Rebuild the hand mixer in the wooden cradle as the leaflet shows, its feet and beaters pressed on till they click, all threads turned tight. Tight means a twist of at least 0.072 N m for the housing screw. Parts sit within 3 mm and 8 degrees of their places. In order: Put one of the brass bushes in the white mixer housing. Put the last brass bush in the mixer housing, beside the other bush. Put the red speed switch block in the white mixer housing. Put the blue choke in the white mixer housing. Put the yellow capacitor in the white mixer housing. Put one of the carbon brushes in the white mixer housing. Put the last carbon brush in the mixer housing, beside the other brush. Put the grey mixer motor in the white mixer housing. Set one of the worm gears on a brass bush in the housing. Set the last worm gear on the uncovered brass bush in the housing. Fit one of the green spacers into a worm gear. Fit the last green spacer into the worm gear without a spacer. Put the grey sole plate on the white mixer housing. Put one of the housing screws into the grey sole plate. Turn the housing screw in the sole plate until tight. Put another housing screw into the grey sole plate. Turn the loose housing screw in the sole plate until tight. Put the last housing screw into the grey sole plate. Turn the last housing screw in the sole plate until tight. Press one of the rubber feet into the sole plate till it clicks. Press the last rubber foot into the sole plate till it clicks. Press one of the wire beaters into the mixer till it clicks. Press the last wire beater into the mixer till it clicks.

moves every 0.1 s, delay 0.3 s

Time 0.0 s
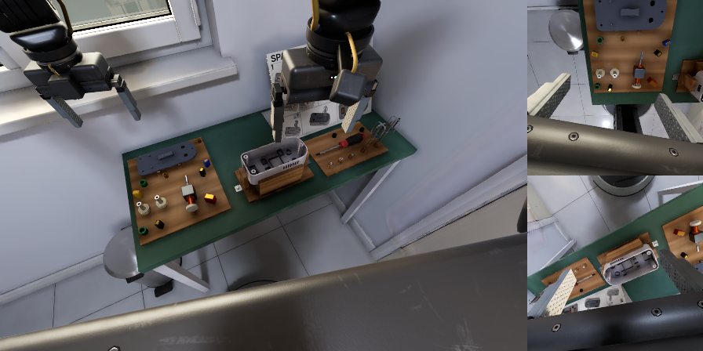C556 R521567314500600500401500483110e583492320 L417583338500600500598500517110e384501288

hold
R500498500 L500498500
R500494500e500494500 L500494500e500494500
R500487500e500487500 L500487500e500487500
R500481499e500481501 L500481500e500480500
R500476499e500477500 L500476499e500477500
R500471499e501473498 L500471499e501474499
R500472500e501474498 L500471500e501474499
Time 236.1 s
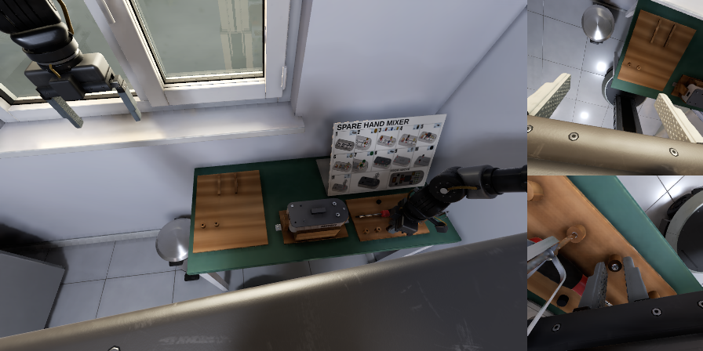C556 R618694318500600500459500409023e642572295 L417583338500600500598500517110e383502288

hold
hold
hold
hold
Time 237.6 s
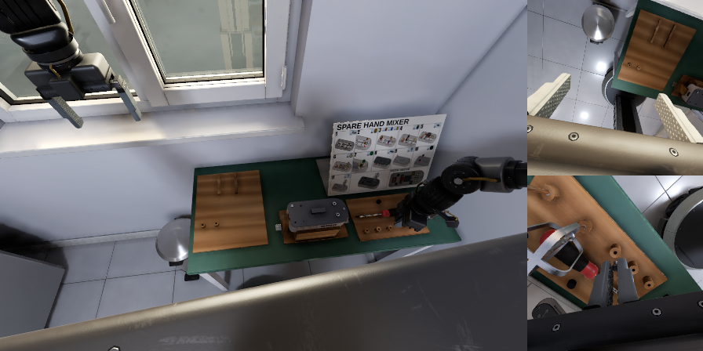C556 R617678318500600501459501409008e649562287 L417583338500600500598500517110e383502288

R477478500499464499500
R470491499499453499500e491499521
R466498500499448500500
R465500499500445500500
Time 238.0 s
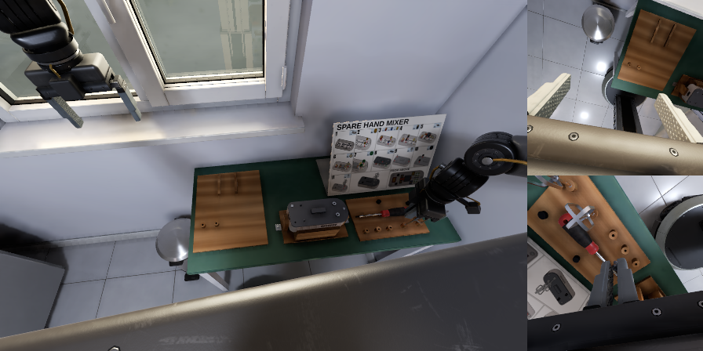C556 R614660318500600500480500402008e651557284 L417583338500600500598500517110e383502288

R465500498500445500500
R465500497500445500500
R464500498500445501500e480503530
R464500498500445500500
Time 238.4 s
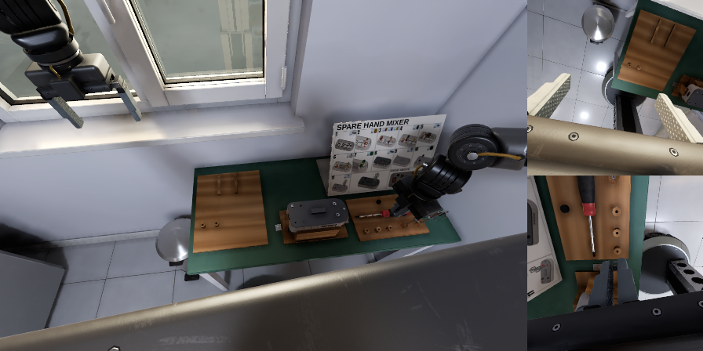C556 R601659317500600500549500413008e646558294 L417584338500600500598500517110e383502288

R465500499500445500500
R465500498500446500500
R466500499500446500500
R465500498500446500500e469504531
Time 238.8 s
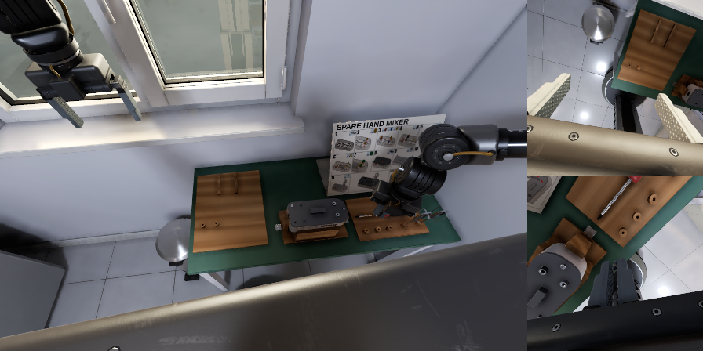C556 R586659317500600500595500470008e637560306 L417584338500600500598500517110e383502288

R465500498500445500500e468502531
R464499499500445500500
R465499499499446500500
R464500499499445500500
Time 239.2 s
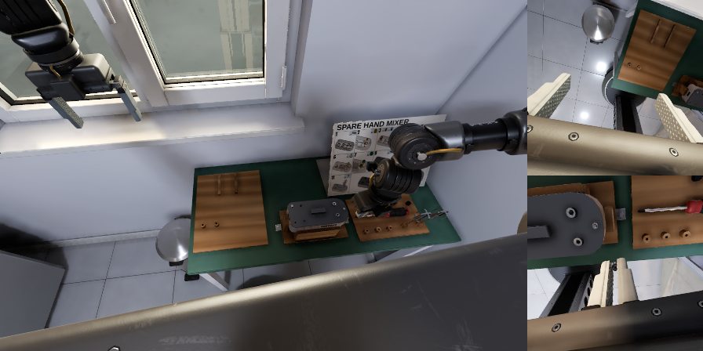C556 R573660316500600500591500542008e625562318 L417583338500600500598500517110e383502288

R465500498500445500500
R465500497500444501500e460503521
R465500498500445500500
R465500499500445500500
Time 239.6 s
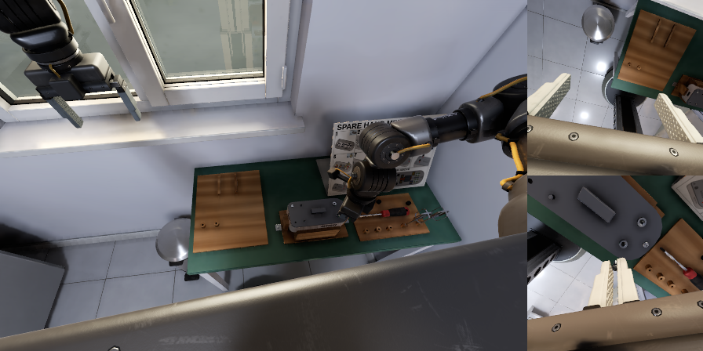C556 R559659316500600500538500592008e611564328 L417583338500600500598500517110e384502288

R465500499500445500500
R465500498500445500500
R465500498500445500500e458500512
R468500498500450500500e462498510
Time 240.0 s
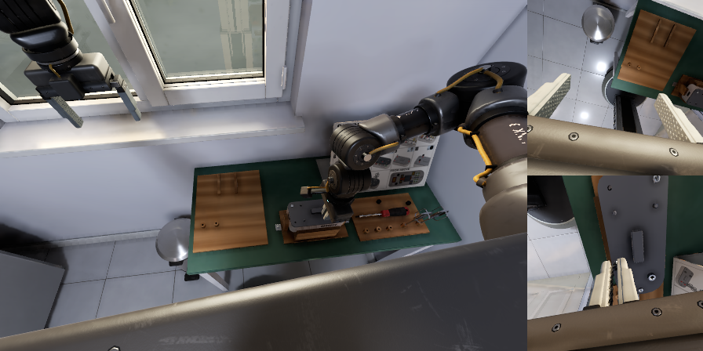C556 R546659315500600500465500594008e595565335 L417583338500600500598500517110e384502288

R472500499500456501500
R478505499500466501500
R484510499500474500500
R492514499500486500500
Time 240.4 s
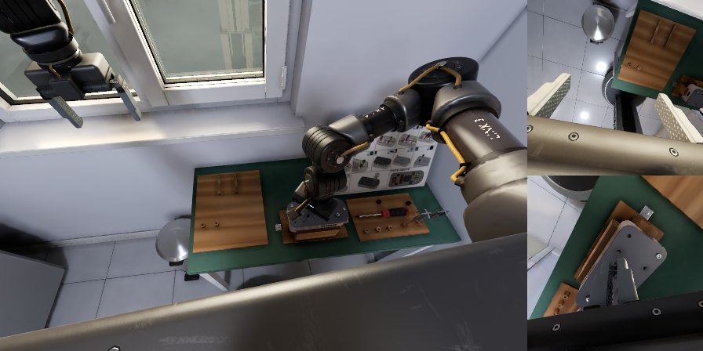C556 R533660314501600500412500548008e581566339 L417583338500600500598500517110e384502288

R497514500500494500500
R500509500
hold
hold
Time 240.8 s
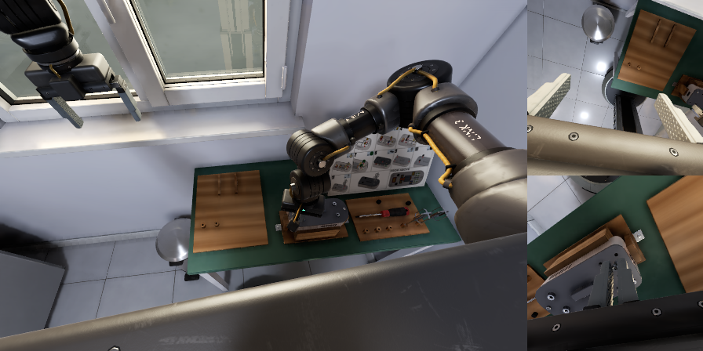C556 R527664314500600500402500519008e576570339 L417583338500600500598500517110e384502288

hold
hold
R500501500
R500503500
R500505500
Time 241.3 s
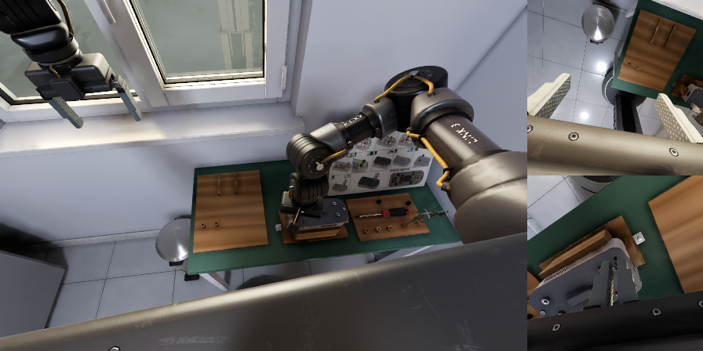C556 R527665314500600500402500518008e576570339 L417583338500600500598500517110e384502288

R500505500
R500505500
R500505500
R500505500
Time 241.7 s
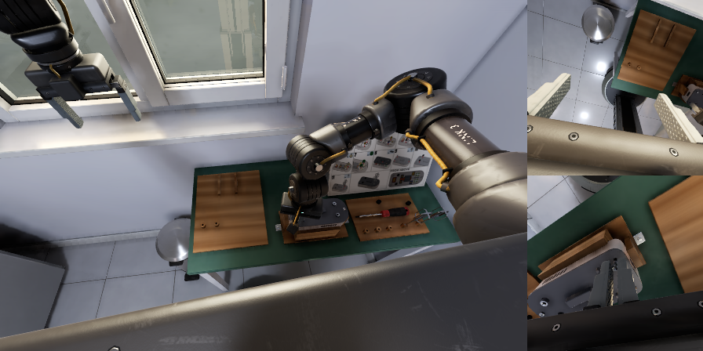C556 R527667314500600500402500518008e576572339 L417583338500600500598500517110e383502288

R500505500
R500505500
R500505500
R500505500
